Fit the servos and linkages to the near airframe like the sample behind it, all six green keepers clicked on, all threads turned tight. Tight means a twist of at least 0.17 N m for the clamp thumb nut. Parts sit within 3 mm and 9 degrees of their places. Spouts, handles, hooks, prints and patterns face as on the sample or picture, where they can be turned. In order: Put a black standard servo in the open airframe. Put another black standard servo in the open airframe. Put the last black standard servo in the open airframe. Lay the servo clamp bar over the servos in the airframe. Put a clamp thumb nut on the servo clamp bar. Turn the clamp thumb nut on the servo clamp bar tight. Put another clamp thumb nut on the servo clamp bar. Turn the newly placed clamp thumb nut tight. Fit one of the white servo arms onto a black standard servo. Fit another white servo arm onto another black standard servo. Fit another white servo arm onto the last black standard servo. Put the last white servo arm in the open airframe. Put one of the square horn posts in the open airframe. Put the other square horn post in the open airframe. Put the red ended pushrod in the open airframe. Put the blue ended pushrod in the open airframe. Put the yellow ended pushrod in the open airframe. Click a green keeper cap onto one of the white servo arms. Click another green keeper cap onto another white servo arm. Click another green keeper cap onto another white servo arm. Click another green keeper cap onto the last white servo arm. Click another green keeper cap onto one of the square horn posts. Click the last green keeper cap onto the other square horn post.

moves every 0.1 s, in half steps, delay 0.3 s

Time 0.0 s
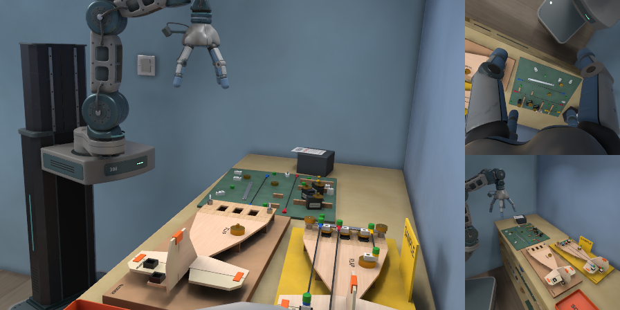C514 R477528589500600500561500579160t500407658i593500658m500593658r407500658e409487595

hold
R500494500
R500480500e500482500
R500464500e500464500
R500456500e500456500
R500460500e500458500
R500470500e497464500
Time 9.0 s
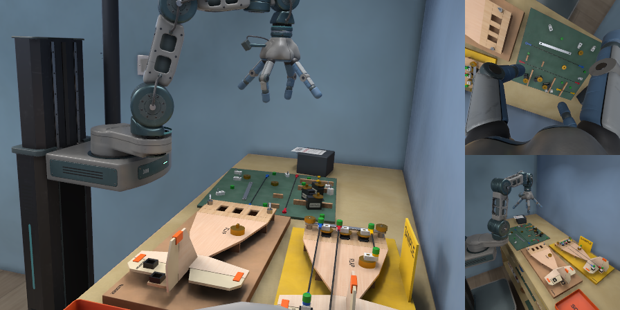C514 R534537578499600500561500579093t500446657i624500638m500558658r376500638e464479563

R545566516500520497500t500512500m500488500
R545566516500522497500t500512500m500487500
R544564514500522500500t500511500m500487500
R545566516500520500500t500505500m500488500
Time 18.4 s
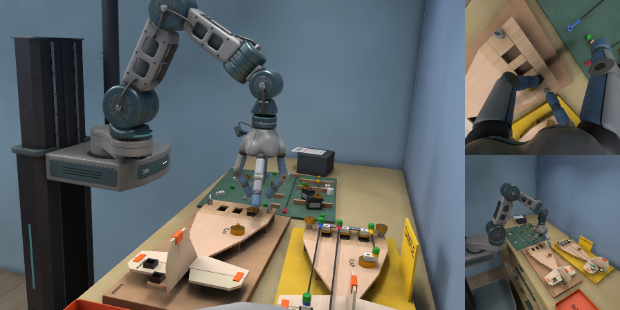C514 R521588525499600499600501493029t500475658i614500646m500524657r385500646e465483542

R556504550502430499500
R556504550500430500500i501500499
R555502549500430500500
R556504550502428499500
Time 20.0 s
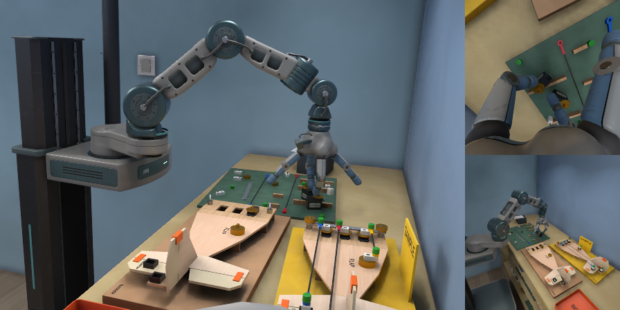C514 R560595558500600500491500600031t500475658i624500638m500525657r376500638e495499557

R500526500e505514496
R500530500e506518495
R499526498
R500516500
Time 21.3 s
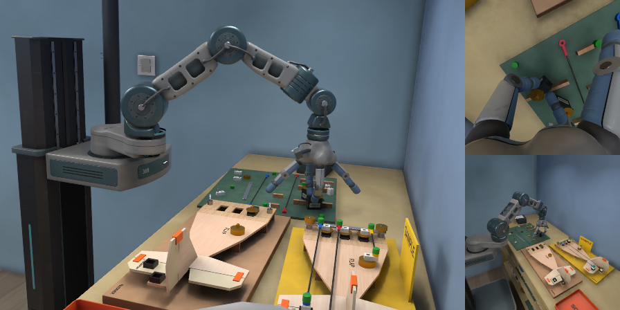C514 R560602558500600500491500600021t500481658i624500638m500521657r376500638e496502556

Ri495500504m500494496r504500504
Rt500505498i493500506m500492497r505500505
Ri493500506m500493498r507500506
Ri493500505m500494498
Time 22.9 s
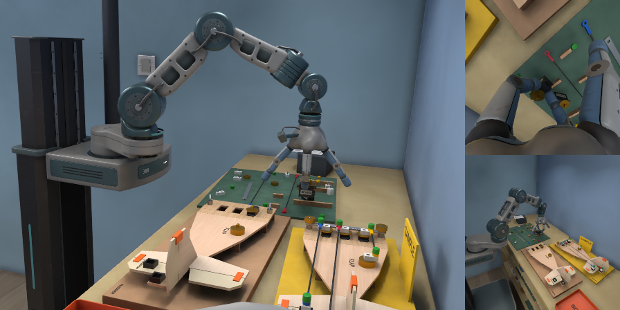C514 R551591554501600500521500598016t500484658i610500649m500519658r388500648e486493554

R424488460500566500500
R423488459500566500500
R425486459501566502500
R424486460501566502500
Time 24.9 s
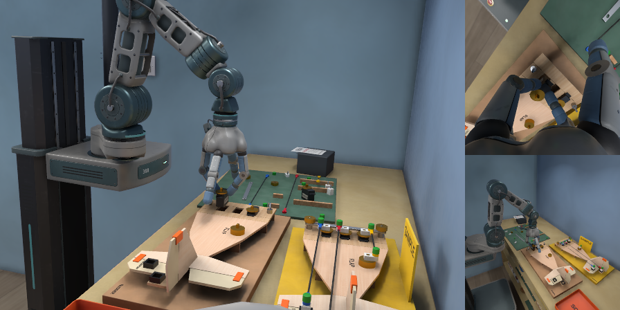C514 R497589526500600500596500471016t500484658i610500649m500518658r388500648e444478543

R500518500
R501522502
R500522500
R497514500
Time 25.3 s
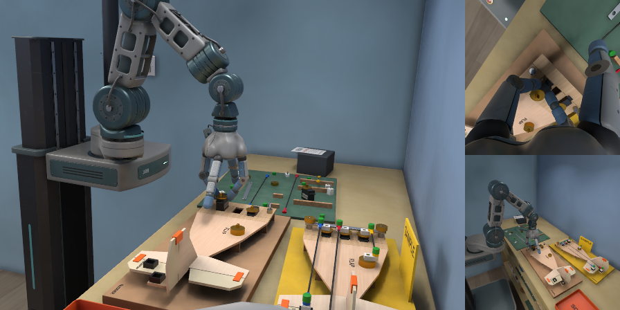C514 R497593526500600499596499471016t500484658i610500649m500519658r388500648e446478542

hold
hold
hold
R502500499t500502499m500496498
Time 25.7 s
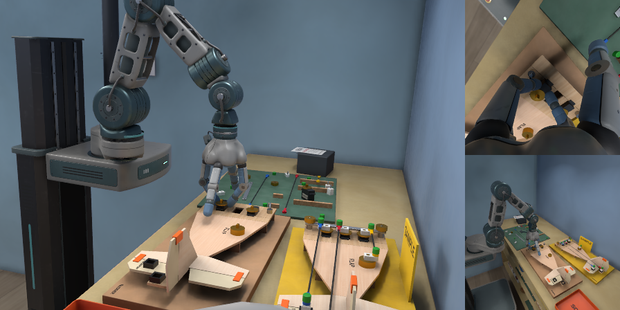C514 R497597526501600499596499471015t500484658i610500649m500519658r388500648e449479541

Rt500501500m500499500
Rt500498500m500502500
R503496500t500499500m500501500
R504476502500502500500t500497500m500503500
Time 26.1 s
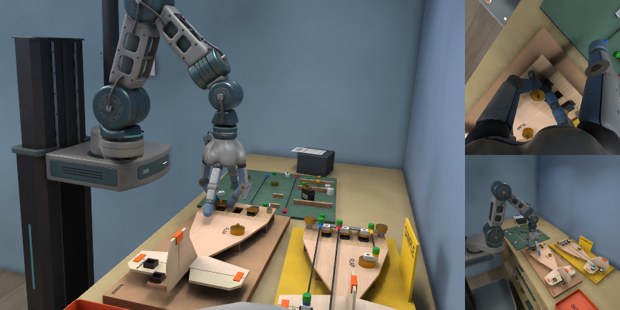C514 R497597526500600499596499471016t500484658i610500649m500519658r388500648e449479541

R509458505500510500500t500494500i501500499m500504500r499500499
R527456522500534500500t500493500i507500495m500505500r494500495
R546468537500558500500i511500492m500503499r491500493
R559482548500568500500i511500492r491500493
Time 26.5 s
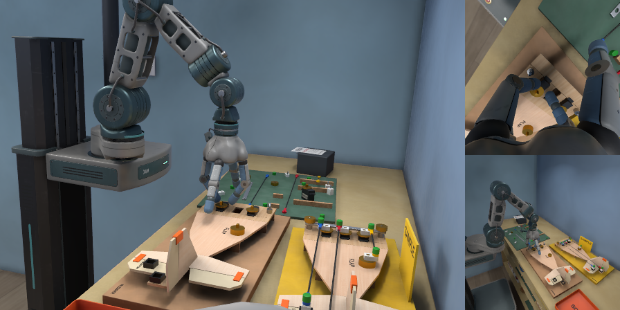C514 R498593526500600499595499470021t500481658i610500649m500522658r388500648e448479542

R563492550502570499500i508500493r494500495
R563500550502570499500r497500497
R563502550500570500500i503500497r498500498
R563502550499570498500
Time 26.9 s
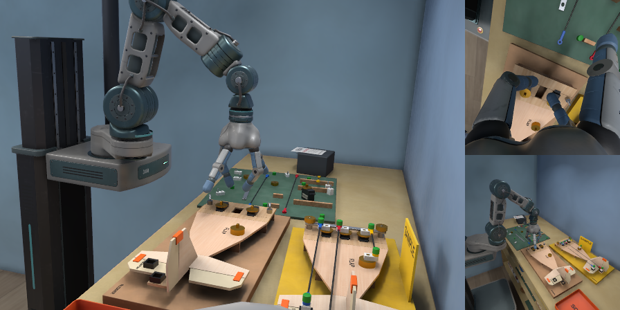C514 R508587534500600499574499433030t500475658i620500642m500525658r379500641e451478546

R563502550500570497500
R563504550502570499500r499500499
R563504550502570499500
R563502550500570497500
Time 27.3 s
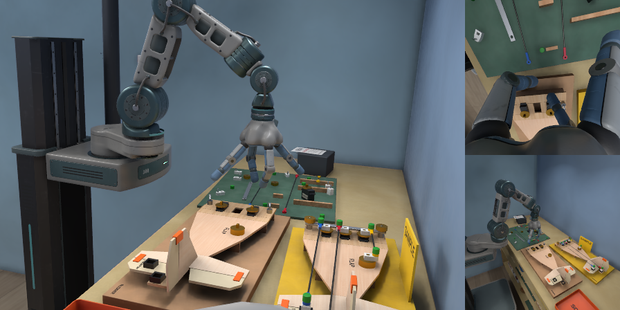C514 R522588545500600499530499405031t500475658i624500639m500525657r377500639e463480552

R561502549499572498500e548516526
R562502551500572500500
R563504550502570499500
R563504550500570497500
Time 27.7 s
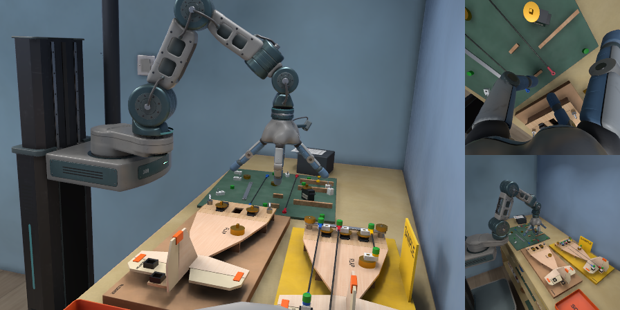C514 R536588556500600499478499403031t500475658i624500638m500525657r376500638e475482558

R562504551499570498500
R559508548500568500500
R556516543502562499500
R538528529500546497500
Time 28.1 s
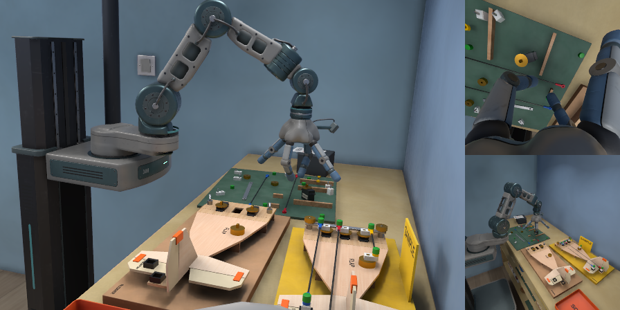C514 R550589566500600500431500428031t500475658i624500638m500525657r376500638e487487565

R519532515499526498500
R506522505499510498500
hold
R499500498502500499500
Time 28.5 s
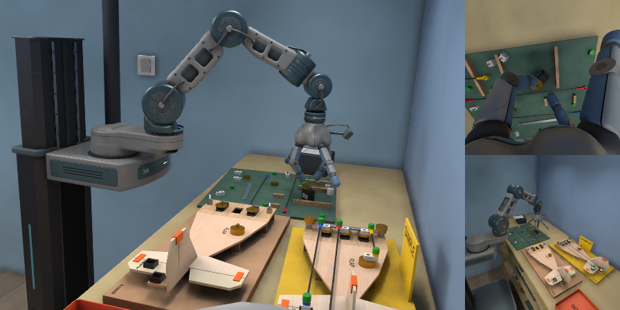C514 R560593574500600500408500460031t500475658i624500638m500525657r376500638e497492572

hold
hold
R498512501
R498526501500502500500
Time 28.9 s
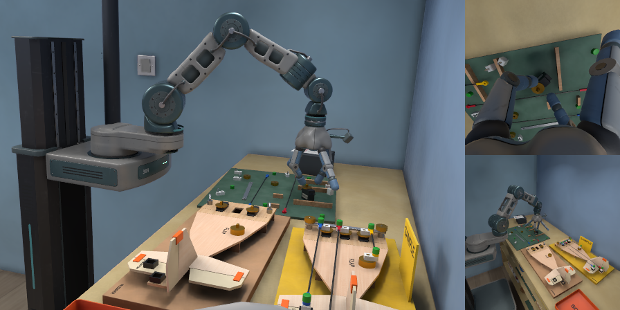C514 R560595575500600500407500463031t500475658i624500638m500525657r376500638e498493572

R498532501
R499526498
R499514498
R500506500
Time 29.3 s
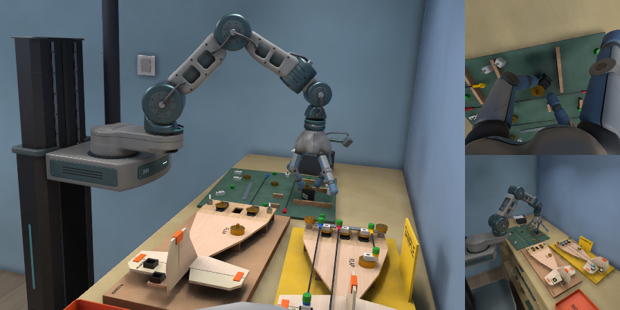C514 R560599575500600500407500464031t500475658i624500638m500525657r376500638e499494572

hold
Rt500506500m500495500
hold
Rt500506500m500495500
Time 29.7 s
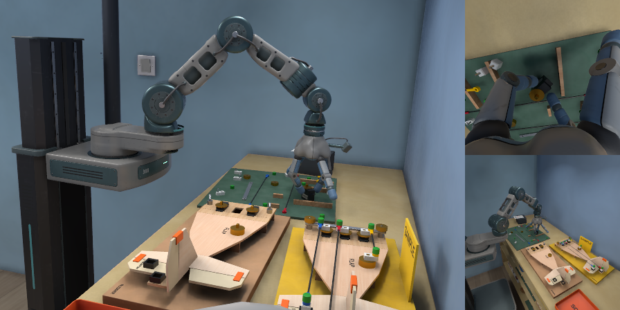C514 R560602575500600500407500464031t500475658i624500638m500525657r376500638e501496572

Rt500506499m500495500
Rt500506499m500495500
Rt500502500m500499500
Rt500503498i499500501m500495497r501500501
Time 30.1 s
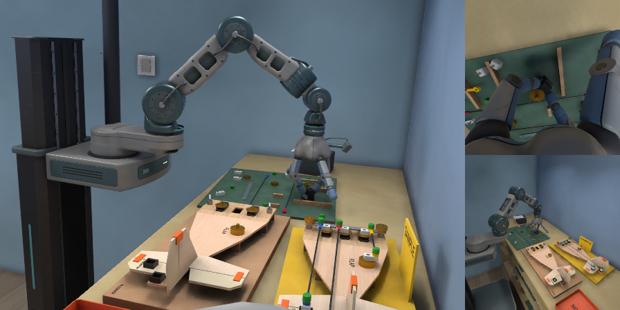C514 R560602575500600500407500464020t500481658i624500638m500520657r376500638e501496572

Ri496500503m500494496r504500504
Rt500505498i495500505m500492497r506500505
Ri494500505r506500505
Ri493500505
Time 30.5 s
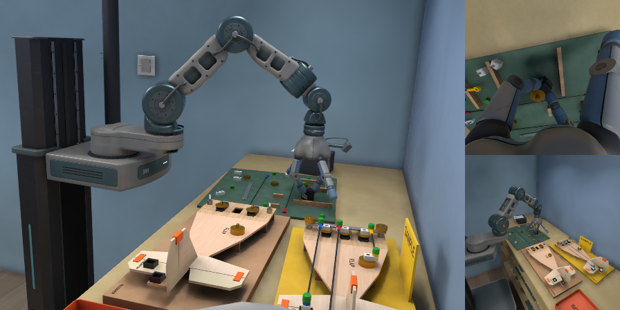C514 R560602575500600500407500464016t500484658i623500639m500519658r376500639e501496572

Ri495500504r506500504
Ri495500504r506500504
R499496498i494500504r506500504
R498476497i497500502r505500503
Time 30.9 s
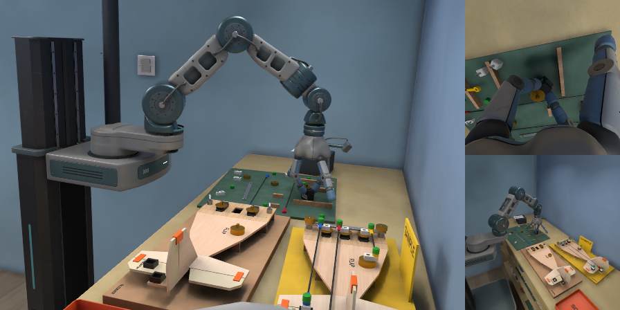C514 R560602575500600500407500464016t500484658i616500645m500519658r383500644e501496572

R494456495500492500500
R479450479500466500500t500504498i498500501
R462456464500442500500
R452466451500430500500
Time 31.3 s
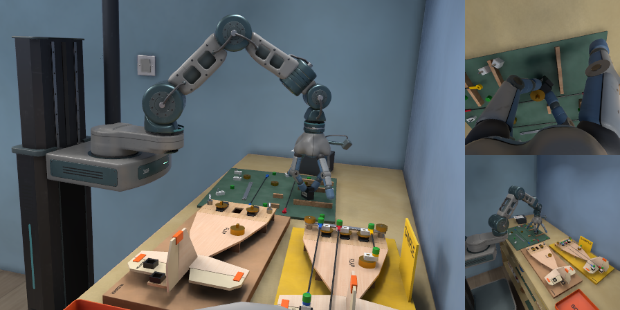C514 R560598574500600500407500463016t500484658i611500649m500519658r389500648e500495572

R447478447500428500500
R446486446498428501500
R446488446498428501500
R444490447501428502500e450486458
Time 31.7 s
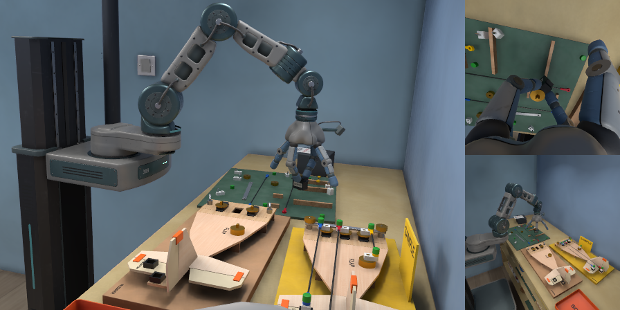C514 R551590566501600500431501427016t500484658i609500650m500519658r391500649e491488567

R444490447501428502500e450488458
R445490444500428500500e451488462
R446490446498428501500
R446490446498428501500
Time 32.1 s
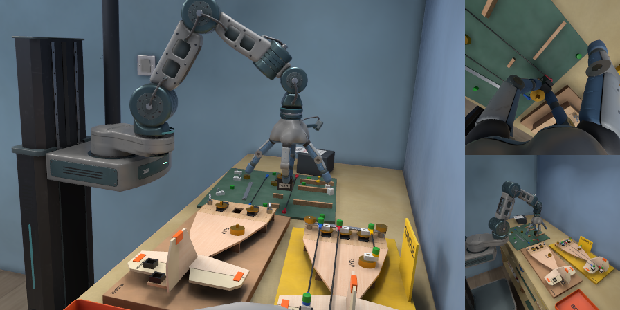C514 R539588555501600500479500402016t500484658i609500650m500519658r391500649e479484559

R446488446500428500500
R446488446500428500500
R446490446498428501500
R446492446498426501500
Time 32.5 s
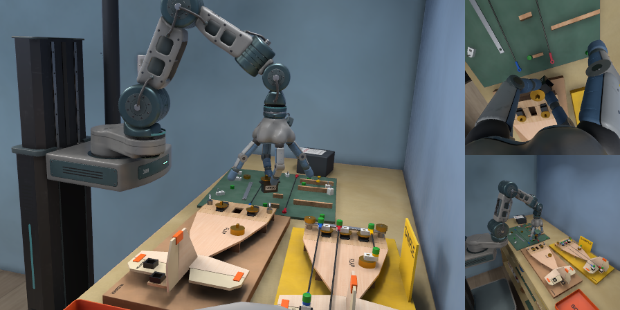C514 R527585543501600500532499405016t500484658i609500650m500519658r391500649e468481552

R446492446500428503500
R447500447501430502500
R452510454500436500500
R470526470498458501500
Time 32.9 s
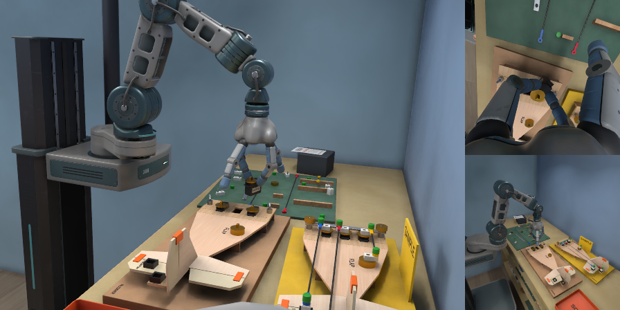C514 R515583531501600500577499436016t500484658i609500650m500519658r391500649e457479546

R487536487498480501500
R499526498
hold
hold
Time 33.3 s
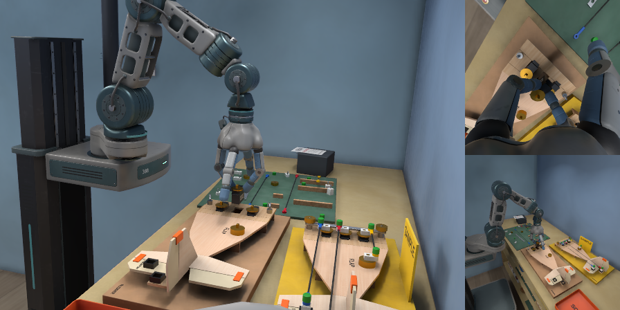C514 R507587523501600500595499470016t500484658i609500650m500519658r391500649e451479542

hold
R500504500497500500500
R500510500494500499500
R501514502
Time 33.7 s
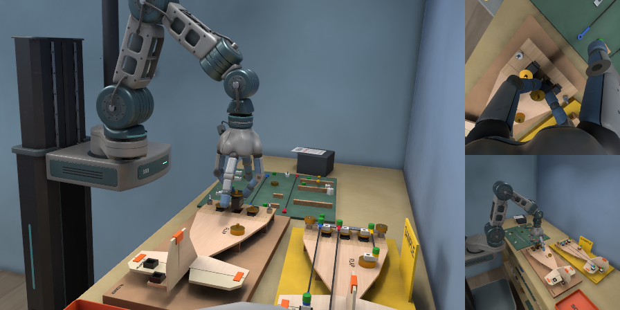C514 R507589523501600500596499471016t500484658i609500650m500519658r391500649e452480541

R501514502
R500516500
R500518500
R500522500
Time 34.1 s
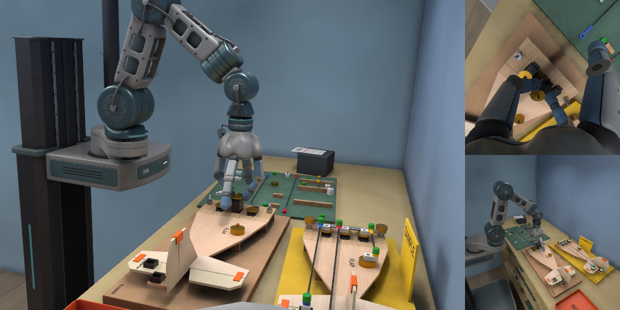C514 R507591523501600497596498471016t500484658i609500650m500519658r391500649e453480542

R500522500
R497514500
hold
hold
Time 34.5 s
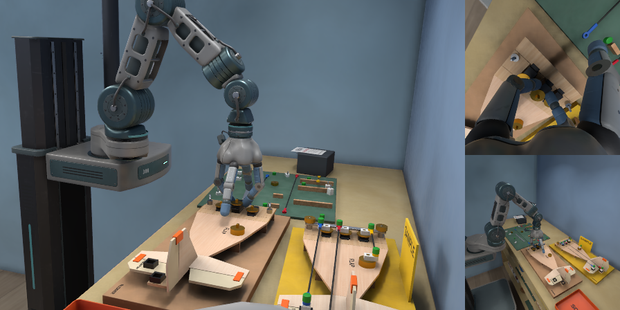C514 R507596523501600497596498471016t500484658i609500650m500519658r391500649e456481541

hold
R500500500t500502499m500494497
Rt500501500m500498499
Rt500499500m500501500
Rt500497500m500503500
